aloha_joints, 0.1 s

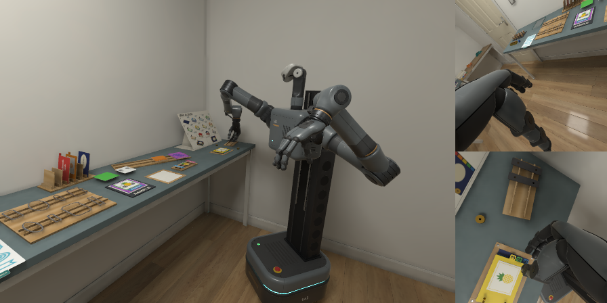R joints 118 41 117 111 -113 -64 35, 201 -573 888, 57 29 -77, -67 -37 -64, 21, tips 17 28 123, 25 66 125, 6 66 125, -13 40 66. L joints -17 66 56 130 83 -98 17, 386 469 1045, 0 0 -100, -100 0 0, 96, tips 17 13 122, 29 -106 123, 6 -107 125, -18 -107 121. Torso joints 541. Base. Camera 814 1023 1257, -34 -90 -27, -94 34 3
[-0.294, 1.151, 0.979, 2.277, 1.446, -1.718, 0.295, 1.00, 0.017, 0.013, 0.122, 0.029, -0.106, 0.123, 0.006, -0.107, 0.125, -0.018, -0.107, 0.121, 2.054, 0.713, 2.042, 1.940, -1.971, -1.112, 0.606, 0.22, 0.017, 0.028, 0.123, 0.025, 0.066, 0.125, 0.006, 0.066, 0.125, -0.013, 0.040, 0.066, 0.541, 0.000, 0.000, 0.000]

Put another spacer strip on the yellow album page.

[-0.294, 1.151, 0.979, 2.277, 1.446, -1.718, 0.295, 1.00, 0.017, 0.013, 0.122, 0.029, -0.106, 0.123, 0.006, -0.107, 0.125, -0.018, -0.107, 0.121, 2.054, 0.714, 2.043, 1.939, -1.971, -1.113, 0.605, 0.23, 0.017, 0.027, 0.124, 0.025, 0.068, 0.125, 0.006, 0.065, 0.125, -0.013, 0.041, 0.066, 0.541, 0.000, 0.000, 0.000]
